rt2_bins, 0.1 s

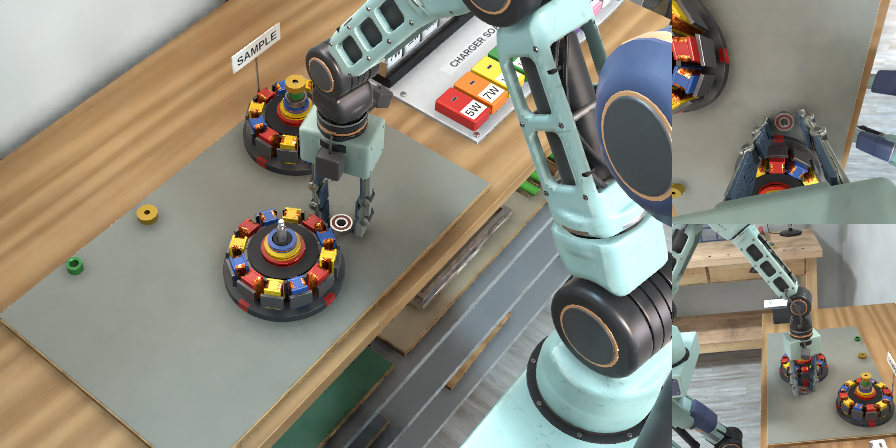R 452 -70 35, 0 0 -100, -95 -30 0, 45. Base. Camera -117 623 1106, 41 -49 -77, -77 -64 0

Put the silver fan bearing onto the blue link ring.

0 128 128 128 128 128 128 246 128 128 128
